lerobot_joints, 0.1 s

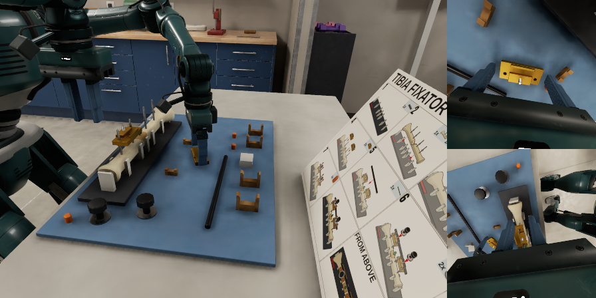R joints 122 46 -105 122 -67 86 -18, 355 -158 1024, 0 0 -100, -100 -1 0, 28. L joints 100 6 -117 70 -71 70 -99, 524 15 872, 0 0 -100, -39 92 0, 97. Torso joints 354. Base. Camera 679 -619 1225, -12 87 -47, 99 15 2
{"right_j1.pos": 121.5, "right_j2.pos": 46.3, "right_j3.pos": -104.5, "right_j4.pos": 122.4, "right_j5.pos": -67.2, "right_j6.pos": 86.1, "right_j7.pos": -17.7, "right_grip.pos": 25, "left_j1.pos": 100.3, "left_j2.pos": 6.3, "left_j3.pos": -116.6, "left_j4.pos": 69.8, "left_j5.pos": -70.5, "left_j6.pos": 70.4, "left_j7.pos": -99.3, "left_grip.pos": 88, "t1.pos": 353.6, "forward.pos": 0.0, "left.pos": 0.0, "turn_left.pos": 0.0}

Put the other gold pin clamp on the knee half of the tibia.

{"right_j1.pos": 121.5, "right_j2.pos": 46.3, "right_j3.pos": -104.6, "right_j4.pos": 122.4, "right_j5.pos": -67.2, "right_j6.pos": 86.1, "right_j7.pos": -17.7, "right_grip.pos": 25, "left_j1.pos": 99.5, "left_j2.pos": 6.1, "left_j3.pos": -116.9, "left_j4.pos": 69.4, "left_j5.pos": -71.0, "left_j6.pos": 69.8, "left_j7.pos": -99.3, "left_grip.pos": 88, "t1.pos": 353.6, "forward.pos": 0.0, "left.pos": 0.0, "turn_left.pos": 0.0}
